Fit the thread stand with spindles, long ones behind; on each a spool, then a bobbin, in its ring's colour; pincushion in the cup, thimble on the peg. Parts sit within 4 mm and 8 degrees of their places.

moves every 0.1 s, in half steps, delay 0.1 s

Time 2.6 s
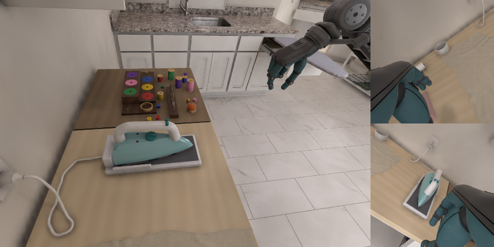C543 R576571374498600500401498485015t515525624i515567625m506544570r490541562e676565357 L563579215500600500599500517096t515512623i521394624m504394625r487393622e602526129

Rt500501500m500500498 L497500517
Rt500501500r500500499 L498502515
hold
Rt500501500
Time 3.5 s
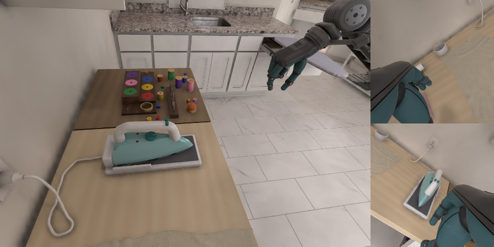C543 R575571372498600500401498485019t515523625i515570625m506544571r490540564e676566357 L562579218500600500599500516096t515512623i521394624m504394625r487393622e600527131

R453512427m500500502
R444514415501502503500m500500502
R443514412500502504500m500500502
R444514410
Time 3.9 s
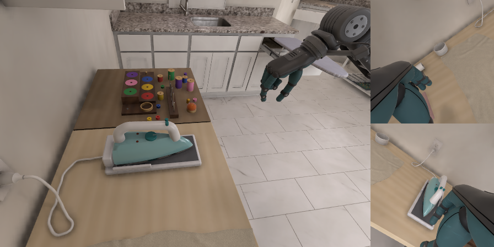C543 R565574356496600500401496486020t515522625i515571625m506543573r490540566e670567360 L562579218500600500599500516096t515512623i521394624m504394625r487393622e600527131

R444514410498502503500
R443514409
R443516409500502504500
R443514409500502504500
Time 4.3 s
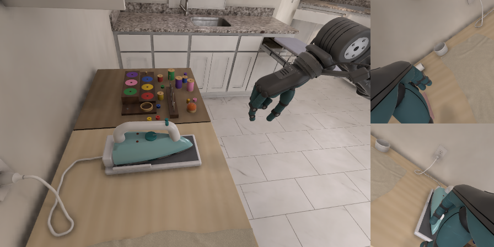C543 R553577337495600500401495488020t515522625i515571625m506543574r490540566e657568365 L562579218500600500599500516096t515512623i521394624m504394625r487393622e600527131

R445514409498502503500
R445514409498502503500
R444514408498502503500
R444514408
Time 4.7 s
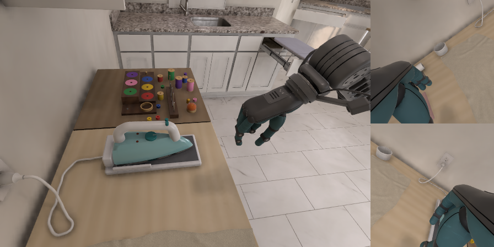C543 R541580318492600500401492490020t515522625i515571625m506543574r490540566e637570366 L562579218500600500599500516096t515512623i521394624m504394625r487393622e600527131

R444516410499502502500e408528459
R454514421e427530451
R467510438499500502500e449522460
R481506465499500502500
